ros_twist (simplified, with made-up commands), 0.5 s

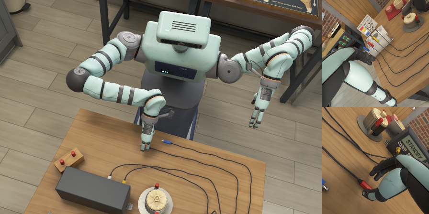R 512 -40 33, 0 0 -100, 100 -6 0, 29, tips 13 18 104, 20 60 106, 5 60 106. L 418 309 274, 0 0 -100, -100 0 0, 81, tips 13 10 103, 18 -89 104, 3 -90 105. Base. Camera 1040 31 1110, -56 -4 -83, -21 97 9

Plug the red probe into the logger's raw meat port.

right_twist: {linear: {x: -0.002, y: 0.000, z: -0.038}, angular: {x: 0.00, y: 0.00, z: 0.00}}
right_gripper: {position: 0.012}
right_thumb: {thumb_x: 0.000, thumb_y: 0.012, thumb_z: 0.000}
right_index: {index_x: 0.000, index_y: -0.022, index_z: 0.000}
right_middle: {middle_x: 0.000, middle_y: -0.020, middle_z: 0.000}
left_twist: {linear: {x: 0.000, y: 0.000, z: 0.000}, angular: {x: 0.00, y: 0.00, z: 0.00}}
left_gripper: {position: 0.081}
left_thumb: {thumb_x: 0.000, thumb_y: 0.000, thumb_z: 0.000}
left_index: {index_x: 0.000, index_y: 0.000, index_z: 0.000}
left_middle: {middle_x: 0.000, middle_y: 0.000, middle_z: 0.000}
cmd_vel: {linear: {x: 0.000, y: 0.000}, angular: {z: 0.000}}
